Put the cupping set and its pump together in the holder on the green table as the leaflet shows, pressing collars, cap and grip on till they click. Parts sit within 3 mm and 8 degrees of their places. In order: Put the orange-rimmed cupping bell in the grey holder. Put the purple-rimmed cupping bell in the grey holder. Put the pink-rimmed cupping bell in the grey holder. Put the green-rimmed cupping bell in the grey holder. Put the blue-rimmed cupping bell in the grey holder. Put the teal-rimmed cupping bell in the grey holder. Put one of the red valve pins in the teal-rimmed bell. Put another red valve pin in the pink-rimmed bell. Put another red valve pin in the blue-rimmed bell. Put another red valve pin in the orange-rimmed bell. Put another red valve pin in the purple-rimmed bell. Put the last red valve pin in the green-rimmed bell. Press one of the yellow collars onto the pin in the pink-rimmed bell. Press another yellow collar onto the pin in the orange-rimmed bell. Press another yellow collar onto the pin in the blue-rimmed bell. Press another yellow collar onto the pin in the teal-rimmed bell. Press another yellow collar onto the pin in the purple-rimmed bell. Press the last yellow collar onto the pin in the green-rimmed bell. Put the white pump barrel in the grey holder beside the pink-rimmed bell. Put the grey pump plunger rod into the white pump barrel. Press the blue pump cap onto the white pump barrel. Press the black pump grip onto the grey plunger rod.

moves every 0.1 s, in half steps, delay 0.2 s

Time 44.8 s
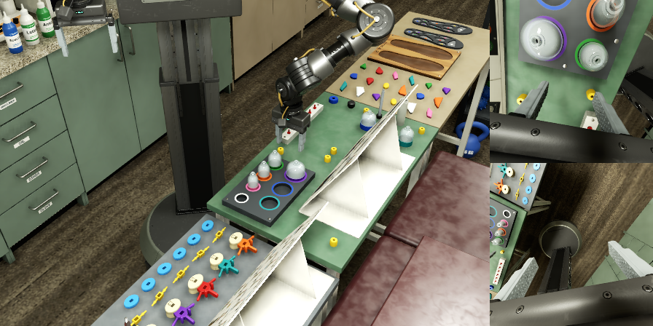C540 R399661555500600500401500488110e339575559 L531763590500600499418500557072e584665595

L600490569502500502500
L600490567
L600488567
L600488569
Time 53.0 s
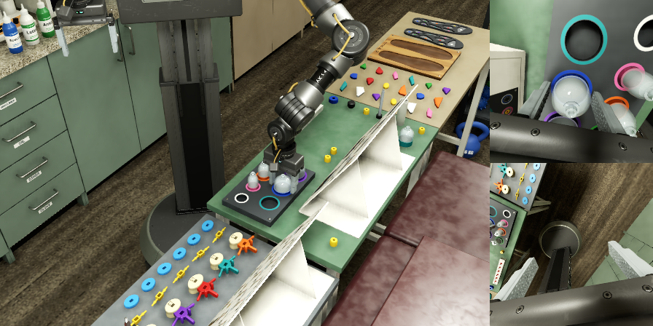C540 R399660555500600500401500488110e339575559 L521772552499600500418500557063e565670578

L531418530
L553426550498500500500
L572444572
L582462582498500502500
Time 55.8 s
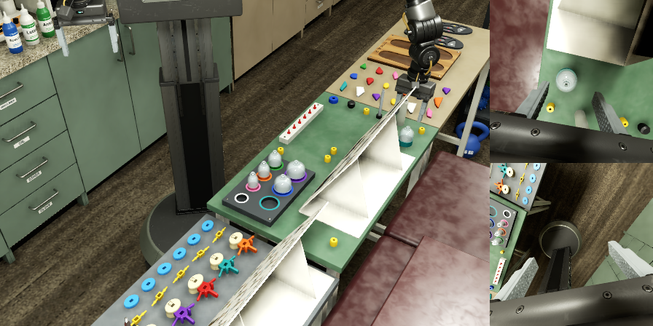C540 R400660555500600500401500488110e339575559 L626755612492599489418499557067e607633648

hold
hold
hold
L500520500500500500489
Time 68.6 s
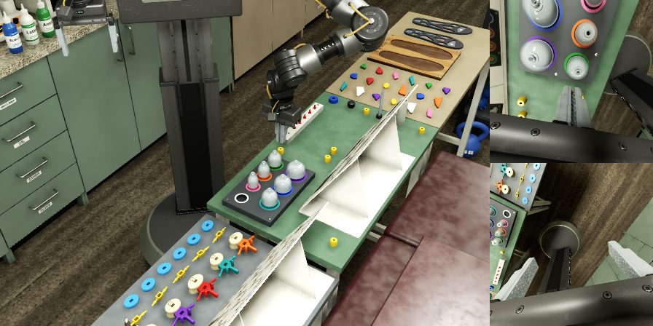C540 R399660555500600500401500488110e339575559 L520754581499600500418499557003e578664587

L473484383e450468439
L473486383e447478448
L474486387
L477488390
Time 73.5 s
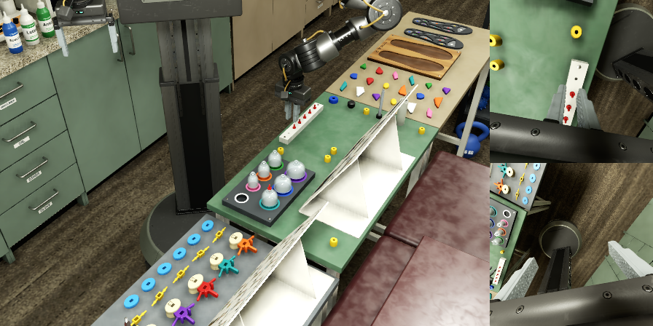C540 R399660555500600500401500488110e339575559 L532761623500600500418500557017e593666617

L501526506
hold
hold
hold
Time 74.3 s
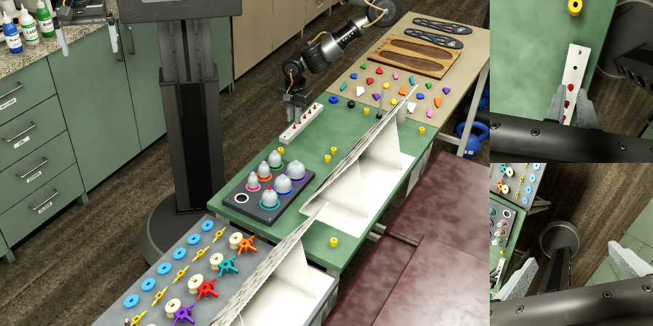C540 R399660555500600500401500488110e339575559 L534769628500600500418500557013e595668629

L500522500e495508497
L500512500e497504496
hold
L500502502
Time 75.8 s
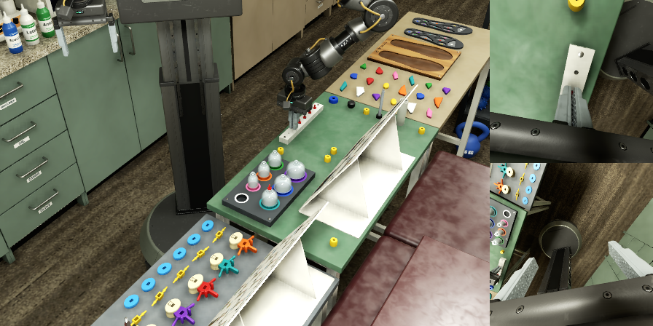C540 R399660555500600500401500488110e339575559 L534774628500600500418500557003e594671628

L462440423e467504384
L456456400e444510351
L452470388e429508345
L449476384e425498356
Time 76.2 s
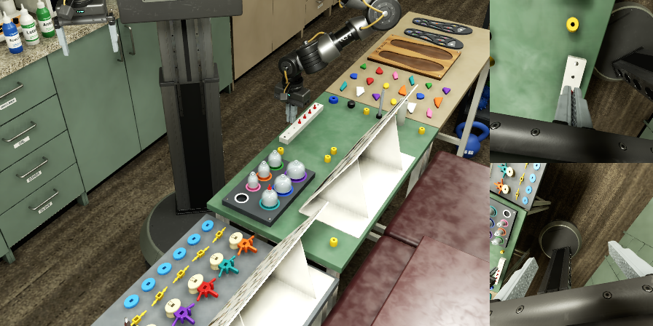C540 R400660556500600500401500488110e339575559 L530763622499600499418500557003e593668619

L447478385e425490374
L446478389e430482392
L446478389e432476403
L446478389e432460405
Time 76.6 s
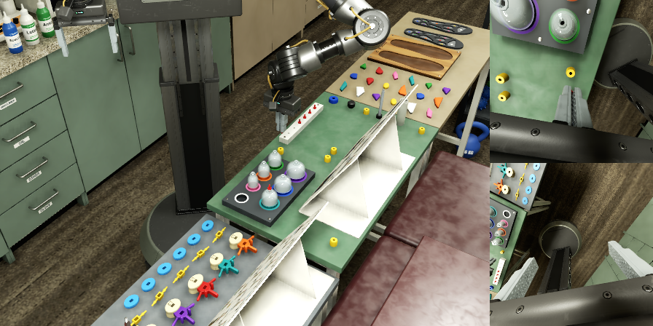C540 R399661555500600500401500488110e340575559 L521758601499600500418500557003e580668593

L446478387e436456413
L445476385e436458425
L446478389e440468439
L446478391
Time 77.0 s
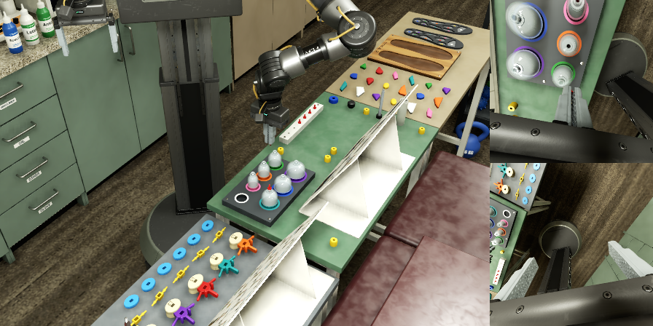C540 R399660555500600500401500488110e340575559 L511754580500600500418500557003e567662576

L452488404
L466504428
L481514456
L493512483
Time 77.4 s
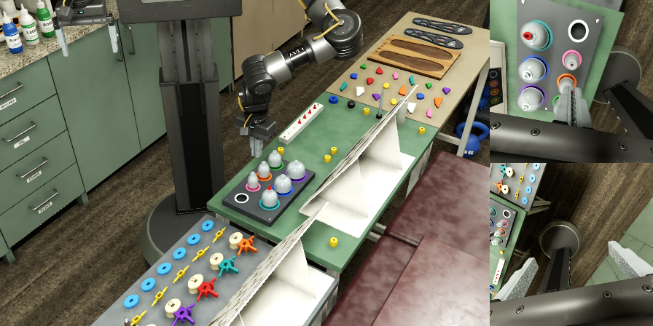C540 R399660555500600500401500488110e339575559 L501750560500600500418500557003e556657565

L497504496
hold
hold
L498518500
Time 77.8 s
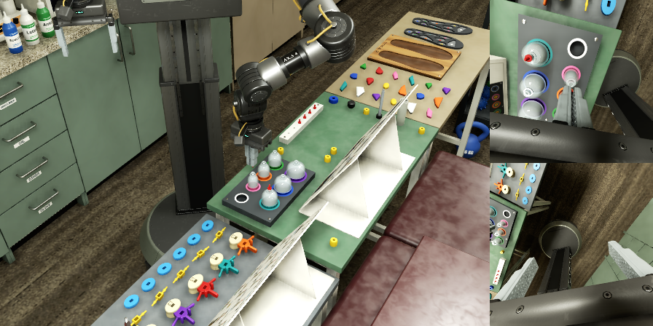C540 R399660555500600500401500488110e339575559 L498752554500600500418500557003e552658564

L498534500
L500538500
L502528500
L500522500
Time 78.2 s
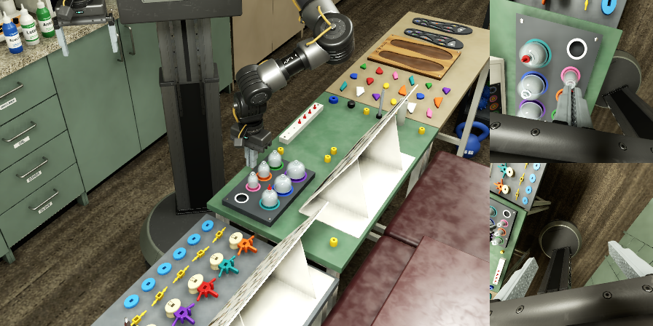C540 R399660555500600500401500488110e339575559 L498755554500600500418500557003e552660564

L500520502
L500514500
hold
hold
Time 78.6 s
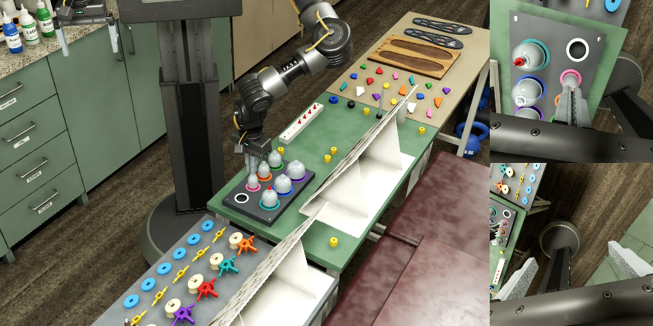C540 R399660555500600500401500488110e339575559 L498760554500600500418500557003e551663565

hold
L500500500500498500514
L500500500500498500511
L500500500500500500500
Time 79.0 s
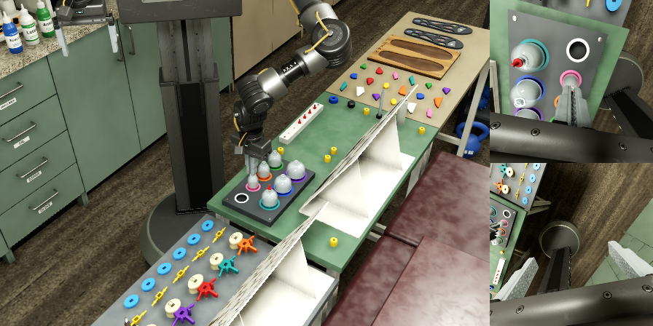C540 R399660555500600500401500488110e339575559 L498760554500600500418500557003e551663565

hold
hold
hold
L503490506
L506472513
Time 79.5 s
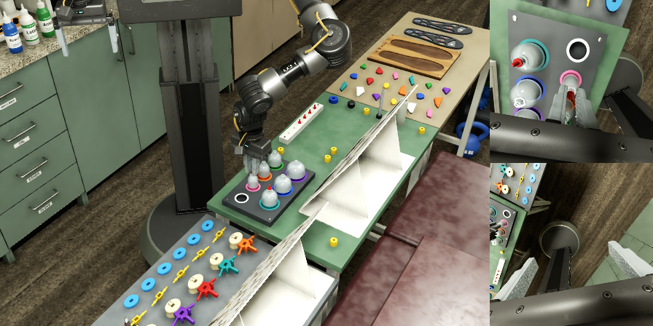C540 R399660555500600500401500488110e339575559 L498760554500600500418500557014e551663565

L518468536500500500503e529480506
L533478570e546488521
L548496598e559504537
L553502607e564512549
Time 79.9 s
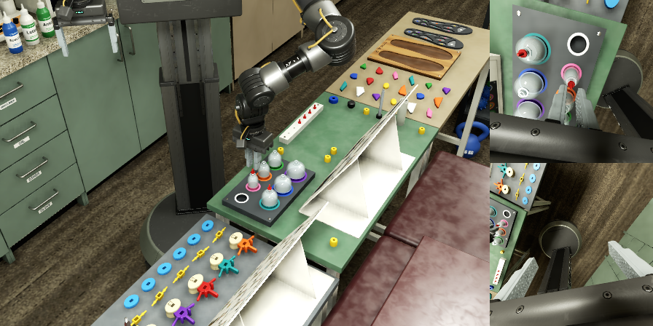C540 R399661555500600500401500488110e339575559 L500756558500600500418500557017e553661566

L556506609e563518555
L553506607e562514557
L553508607e560516561
L553506607e561514567
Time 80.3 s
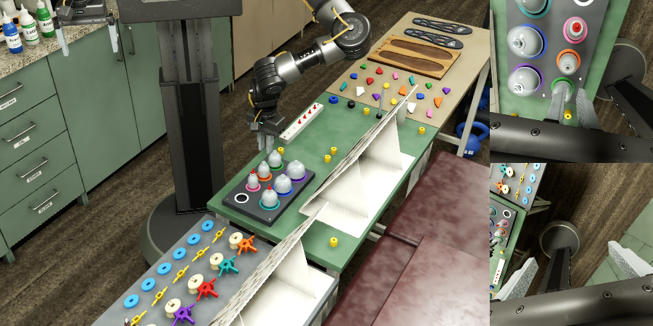C540 R400660555500600500401500488110e339575559 L510756578500600500418500557017e565662574

L554506609e562514575
L553504607e566510583
L553504607e566508597
L554506609e570504612
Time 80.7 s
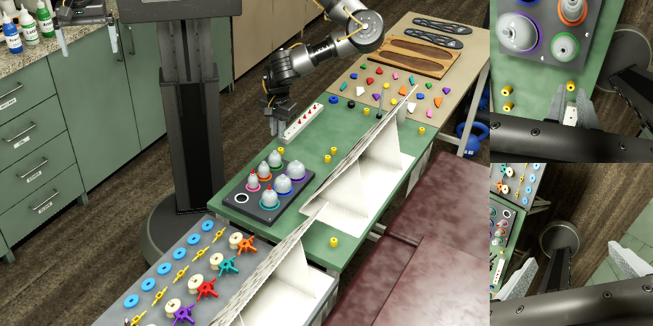C540 R399660555500600500401500488110e339575559 L520757597500600500418500557017e576665586

L552506609e575496632
L551506607500500502500e574480650
L549510606e568470661
L548520596e550466652
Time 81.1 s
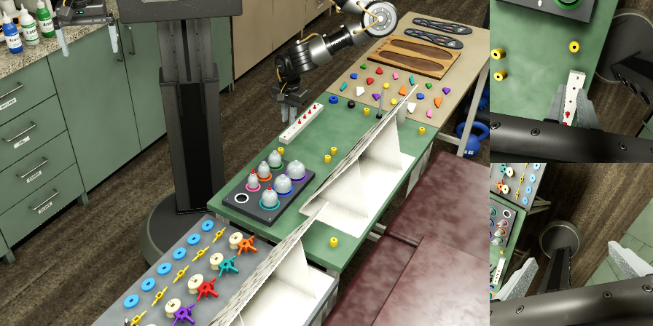C540 R399661555500600500401500488110e339575559 L530759618500600500418500557017e589666606

L540534575e530476615
L528544546
L511540519
L503524504498500500500
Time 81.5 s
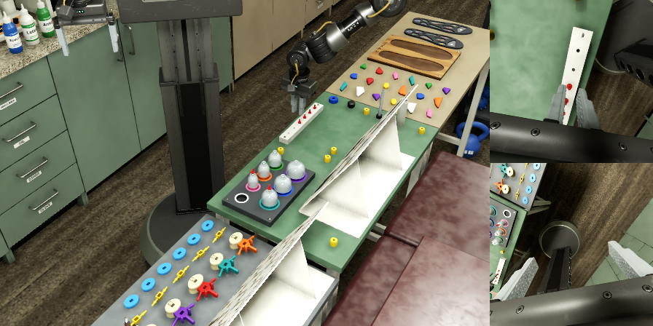C540 R400660556500600500401500488110e339575559 L538763635500600501418499557017e599661632

hold
hold
hold
L498514498500500500496
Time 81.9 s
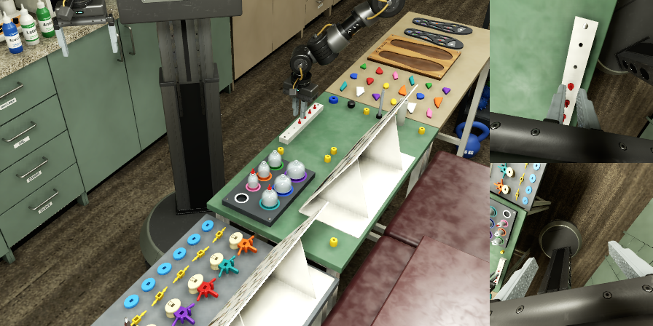C540 R399661555500600500401500488110e339575559 L539767636500600500418500557017e599663636

L498528498
L497536496
L500532500
L500522500
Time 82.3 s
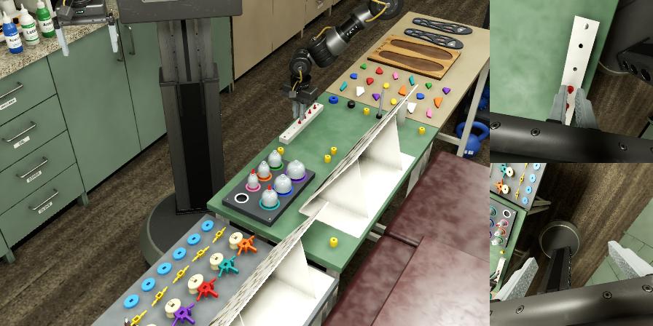C540 R399660555500600500401500488110e339575559 L539770636500600500418500557013e598664636

L500512500
L500504500
hold
hold
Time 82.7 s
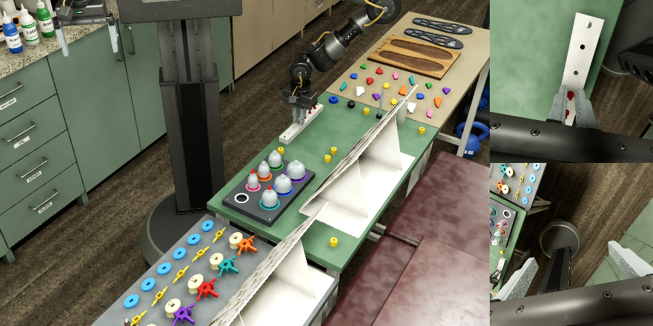C540 R399660555500600500401500488110e339575559 L539774636500600500418500557013e597667635

L500500500500500500486
hold
hold
hold
L500498500
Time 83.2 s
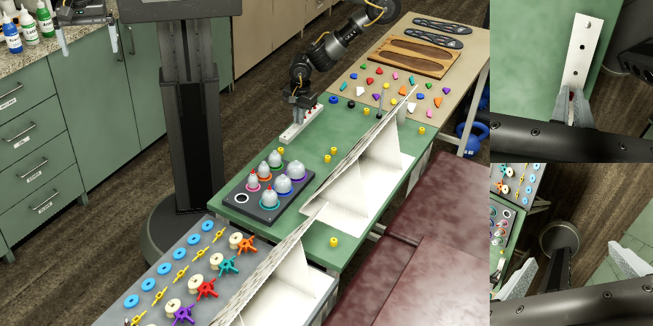C540 R399660555500600500401500488110e339575559 L539774636500600500418500557003e597667635

L499478496
L496456486
L488450451
L478456414e492494422
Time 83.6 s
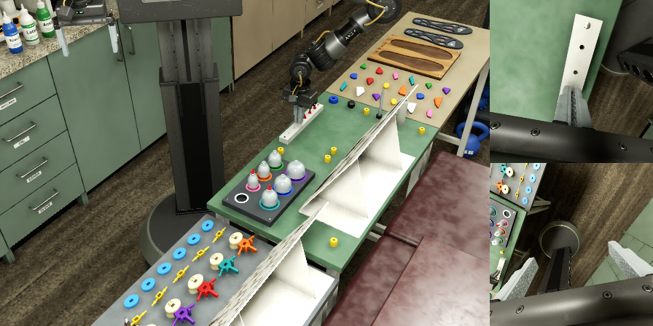C540 R399660555500600500401500488110e339575559 L539772635500600500418500557003e597667635

L476466384e476506384
L476470376e466506372
L476472374e460502375
L476472374e457494381
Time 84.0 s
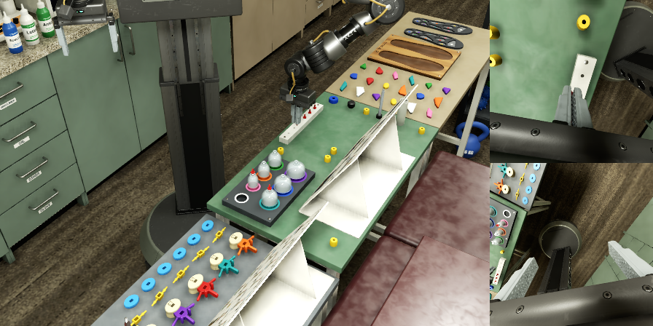C540 R399660555500600500401500488110e340575559 L535763617499600499418500557003e595665619

L474472376e454488390
L474472376e456482400
L472472377e455478408
L472472375
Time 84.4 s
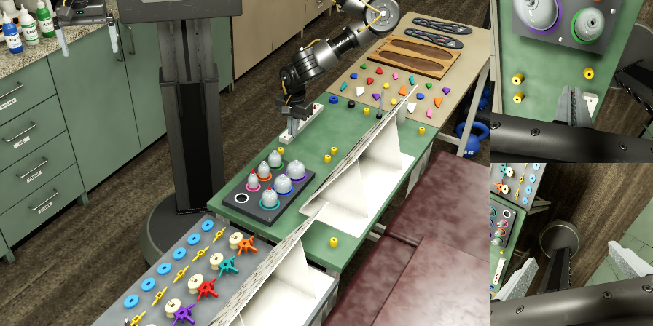C540 R399660555500600500401500488110e340575559 L530759597499600500418500557003e589664603

L472472375
L472472375
L473472379
L474476385
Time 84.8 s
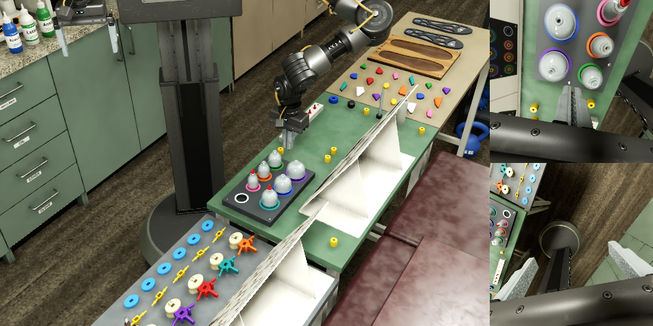C540 R399660555500600500401500488110e339575559 L525754573499600500418499557003e581659587

L477492406
L483510434
L493514467e479500483
hold
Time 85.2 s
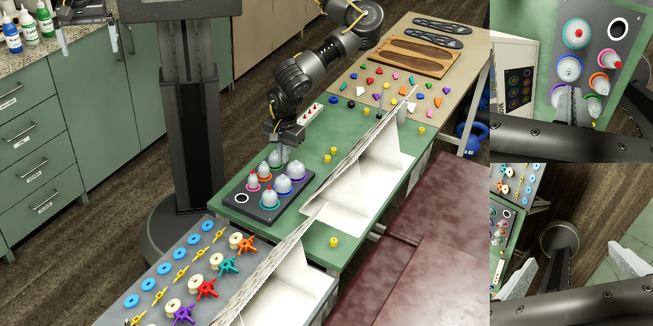C540 R399660555500600500401500488110e339575559 L520751553500600500418499557003e572656576

L502500500
hold
hold
L500516500
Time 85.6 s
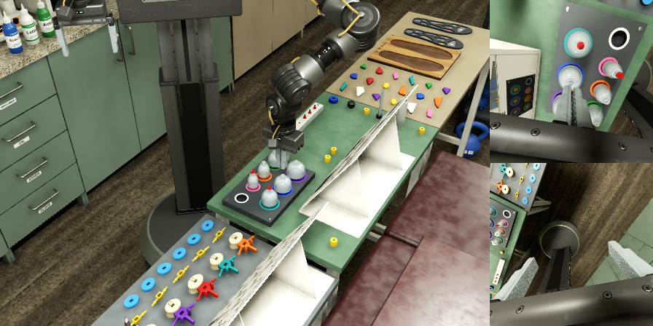C540 R399660555500600500401500488110e339575559 L520752551500600500418500557003e569656574

L500532500
L500536500
L500528500
L500522500
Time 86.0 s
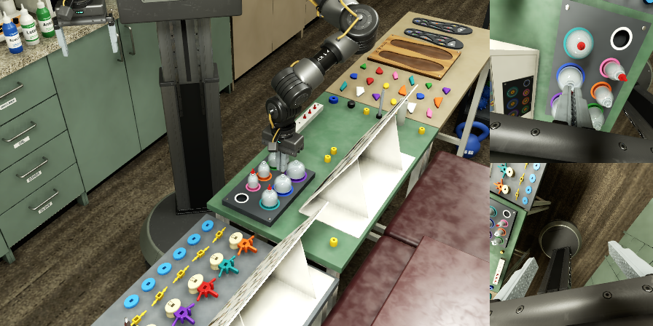C540 R399661555500600500401500488110e339575559 L520756550500600500418500557003e569658574

L500520500
L500514500
hold
hold
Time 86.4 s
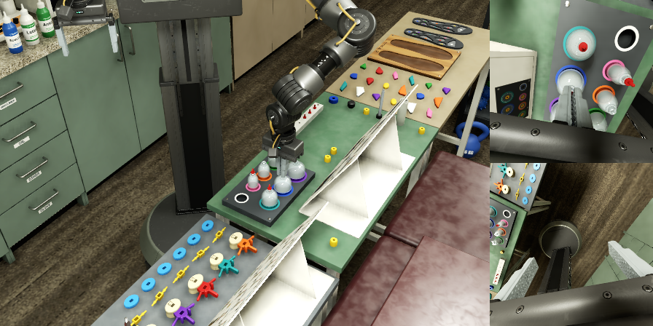C540 R399660555500600500401500488110e339575559 L520760550500600500418500557003e567661575

hold
L500500500500500500514
L500500500500500500511
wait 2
L501490506
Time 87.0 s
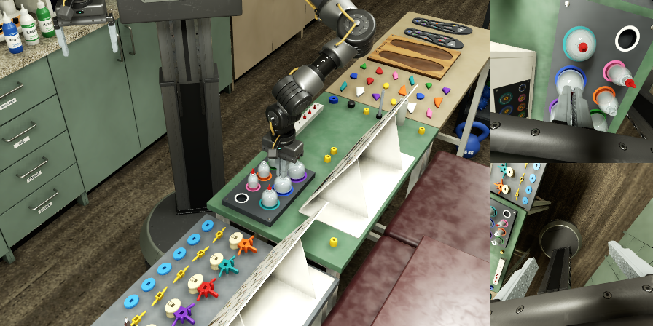C540 R399660555500600500401500488110e339575559 L520760550500600500418500557011e567661575

L504472515
L511468541
L518482576
L527500605500500500503
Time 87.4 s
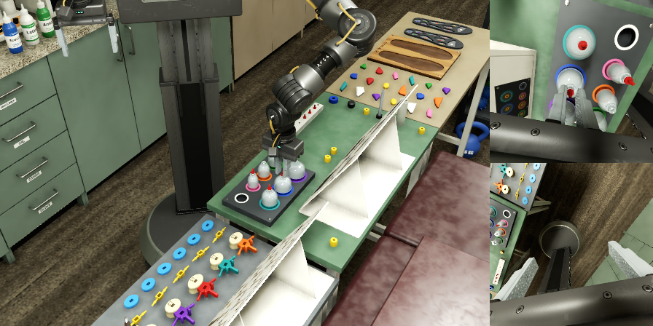C540 R399661555500600500401500488110e339575559 L520759551500600500418500557014e568660575

L531510617e552508559
L531510617
L531512617
L531510617
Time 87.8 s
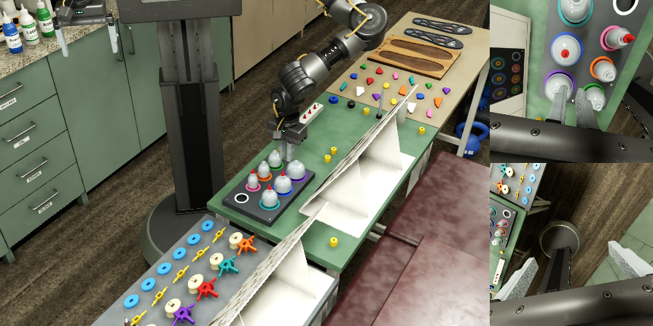C540 R399660555500600500401500488110e339575559 L525757568500600499418500557017e577660584

L531512619
L529510617
L529512617
L531510617e541498593
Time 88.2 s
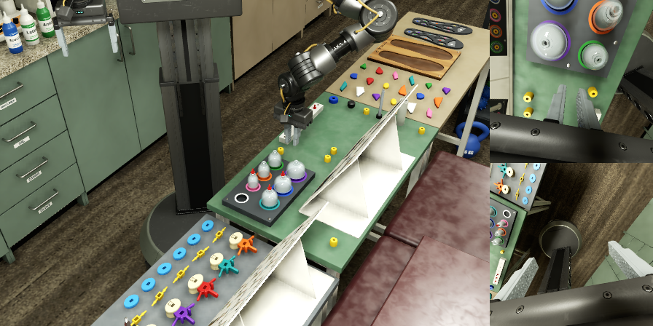C540 R399660555500600500401500488110e339575559 L530759590500600499418500557017e586662597

L531510617e542490599
L529510619
L529512617
L529512617
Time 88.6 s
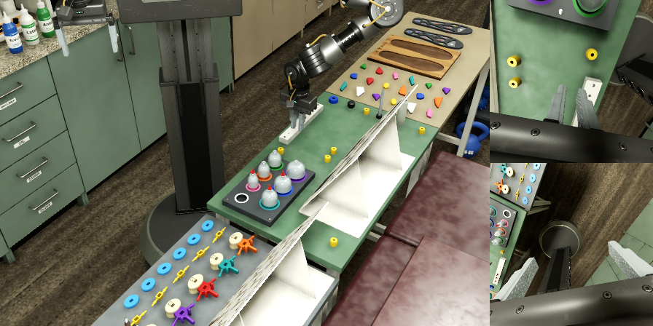C540 R399660555500600500401500488110e339575559 L536761611500600500418500557017e594663614

L528512615500500502500
L526516599
L521524570
L512526539
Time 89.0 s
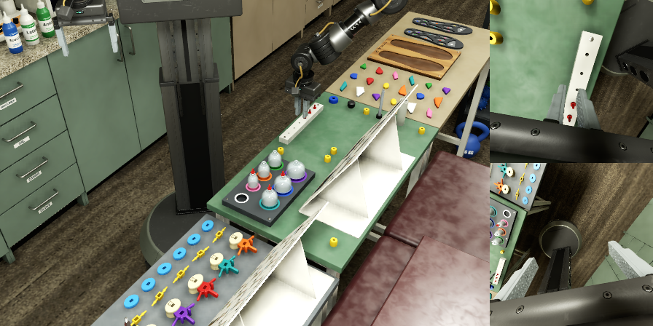C540 R399660555500600500401500488110e339575559 L541763633500600500418500557017e600659636

hold
L498506502
hold
hold
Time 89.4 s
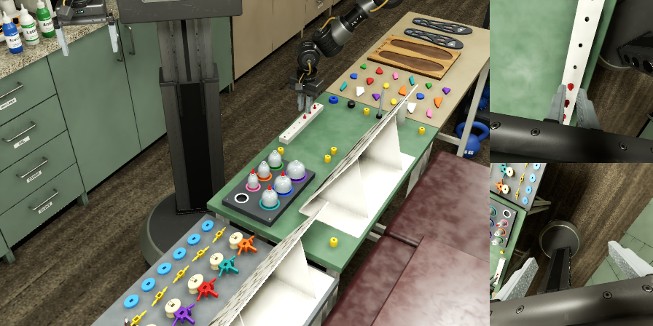C540 R399660555500600500401500488110e339575559 L544767643499600500418499557017e601658643

hold
hold
L500514498500500498496
L502526498
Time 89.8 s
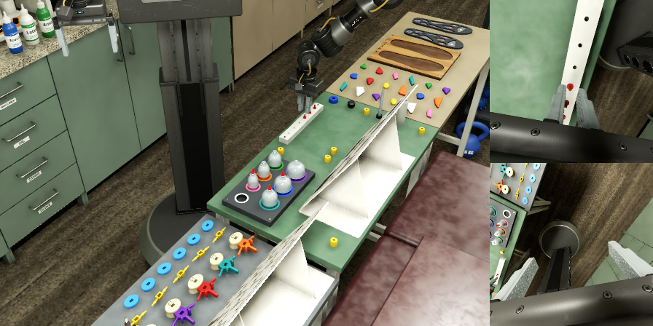C540 R399660555500600500401500488110e339575559 L544767643499600500418499557017e601659643

L500534498500500500500
L502530500
L500522500
L500514500
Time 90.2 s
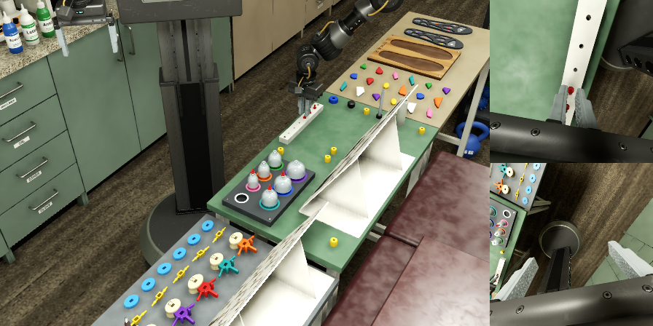C540 R399660555500600500401500488110e339575559 L545771643500600500418500557013e600661642

hold
hold
hold
L500500502500500500486
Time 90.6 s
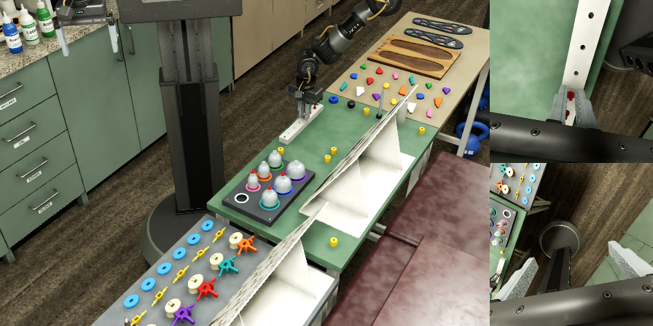C540 R399660555500600500401500488110e339575559 L544774643500600500418500557013e599664642

hold
hold
hold
hold
hold
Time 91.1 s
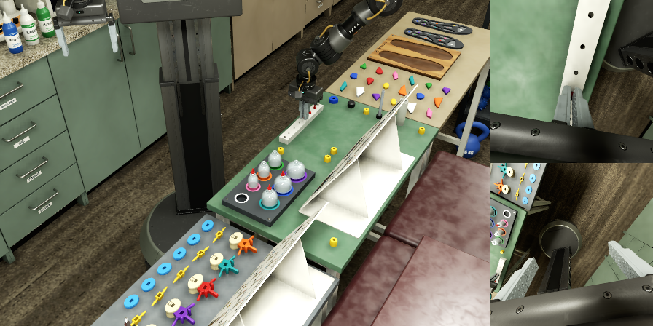C540 R399660555500600500401500488110e339575559 L544774643500600500418500557004e599663642

L500488498
L497466494
L488452474e510476484
L468452440
L455462408
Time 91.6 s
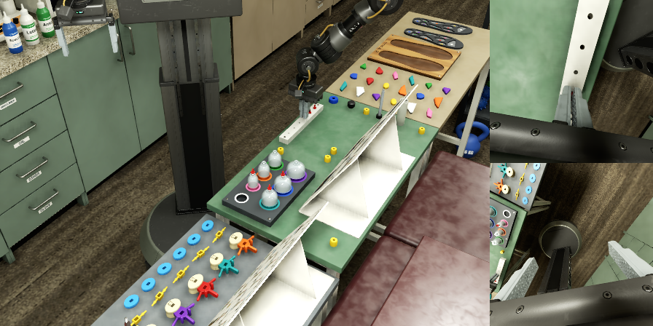C540 R399660555500600500401500488110e339575559 L544772643500600500418500557004e599662642

L449468393
L448472387
L447472385e443532343
L448474387e432520339
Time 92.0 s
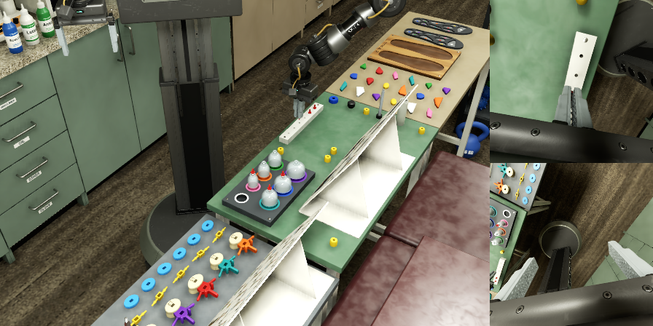C540 R399660555500600500401500488110e339575559 L537764629499600499418499557004e598663631

L448472387e427506346
L448472389e426494364
L448472389
L446472387500500498500
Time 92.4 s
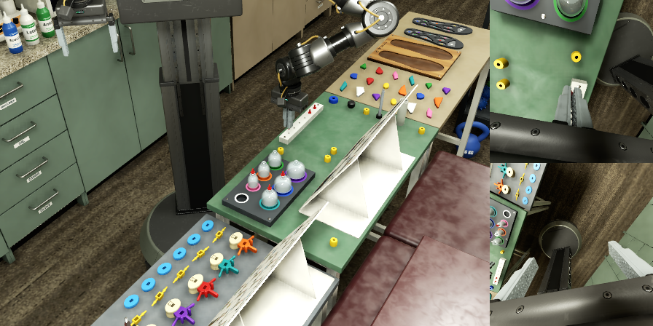C540 R399660555500600500401500488110e340575559 L527759608499600500418499557004e587667603

L444472389
L444472387e431464408
L444472387e431452412
L452484402e440460430
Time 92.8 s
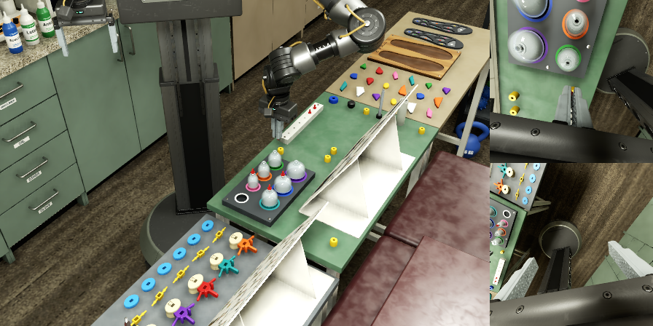C540 R399660555500600500401500488110e340575559 L517754587499600500418500557004e575664583

L464502427
L479514459
L491510481
hold
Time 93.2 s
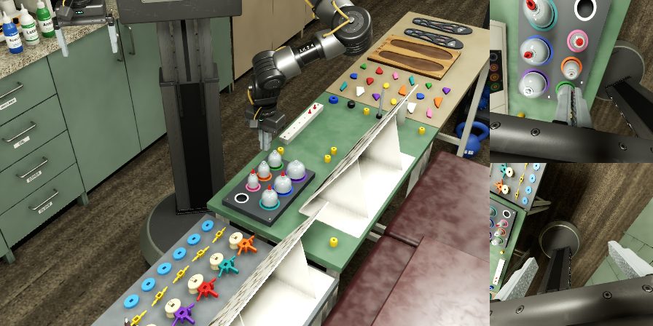C540 R399661555500600500401500488110e340575559 L508751569500600500418500557004e563657570

hold
hold
L500518500
L498532500
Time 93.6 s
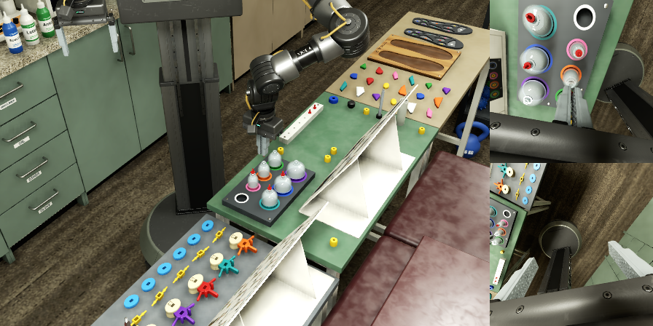C540 R400660555500600500401500488110e339575559 L506752566499600500418500557004e562658569

L500536502
L500528500
L500522500
L500520500
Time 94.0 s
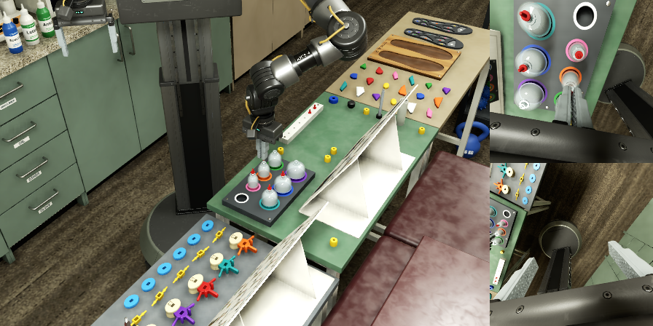C540 R399660555500600500401500488110e339575559 L506756566500600500418500557004e561661570

L500514500
hold
hold
L500500500500500500514
